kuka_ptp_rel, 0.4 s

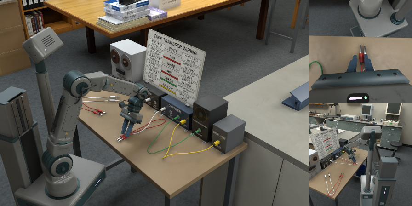R joints -61 17 0 105 -5 88 171, 249 303 33, -16 -46 -87, -95 32 0, 21. Torso joints 293. Base. Camera 975 -922 1086, -36 77 -53, 91 41 -1

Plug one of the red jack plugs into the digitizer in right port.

PTP_REL {A1 1.18, A2 -4.71, A3 -0.57, A4 7.24, A5 -0.16, A6 -2.84, A7 -1.12}
